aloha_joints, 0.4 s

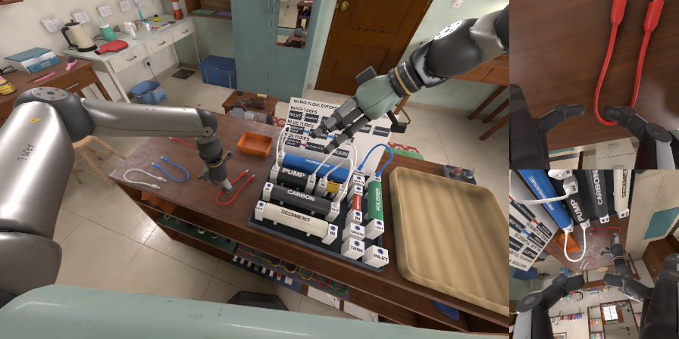R joints 128 57 -110 112 -52 29 7, 542 -144 1181, 20 58 -79, -90 42 7, 25, tips 0 -22 129, 23 101 131, 0 20 130, -23 103 129. L joints 93 31 -116 93 -65 2 -152, 539 186 844, -1 -1 -100, -54 -84 1, 24, tips 0 22 129, 23 -102 130, 0 -19 131, -23 -101 131. Torso joints 754. Base. Head 6 50. Camera 132 7 1475, 63 6 -77, 10 -100 0
[1.627, 0.549, -2.027, 1.617, -1.139, 0.039, -2.652, 0.19, 0.000, 0.022, 0.129, 0.023, -0.102, 0.130, 0.000, -0.019, 0.131, -0.023, -0.101, 0.131, 2.227, 0.989, -1.922, 1.962, -0.911, 0.511, 0.116, 0.20, 0.000, -0.022, 0.129, 0.023, 0.101, 0.131, 0.000, 0.020, 0.130, -0.023, 0.103, 0.129, 0.754, 0.000, 0.000, 0.000, 0.098, 0.881]

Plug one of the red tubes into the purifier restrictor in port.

[1.579, 0.533, -2.044, 1.580, -1.103, 0.010, -2.665, 0.19, 0.000, 0.022, 0.129, 0.023, -0.103, 0.129, 0.000, -0.020, 0.131, -0.023, -0.103, 0.128, 2.226, 0.988, -1.922, 1.961, -0.911, 0.511, 0.115, 0.19, 0.000, -0.022, 0.129, 0.023, 0.103, 0.128, 0.000, 0.020, 0.130, -0.023, 0.103, 0.129, 0.754, 0.000, 0.000, 0.000, 0.097, 0.881]
